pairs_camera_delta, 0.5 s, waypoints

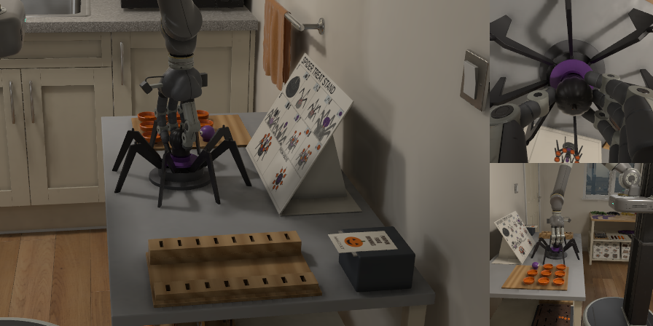R -152 -63 1960, -2 92 39, -46 -35 82, 49, tips 0 -34 175, 30 27 176, 0 39 178, -30 27 176. Base. Camera 781, 3 -93 -37

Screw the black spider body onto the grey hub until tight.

position x=-2 y=-1 z=+1 rotation rx=-2.0 ry=+60.0 rz=+24.0 grip=-13 thumb thumb_x=+0 thumb_y=-1 thumb_z=+1 index index_x=+0 index_y=+5 index_z=+2 middle middle_x=+0 middle_y=-8 middle_z=-1 ring ring_x=+0 ring_y=+5 ring_z=+2 | base forward=+0 left=+0 turn_left=+0.0
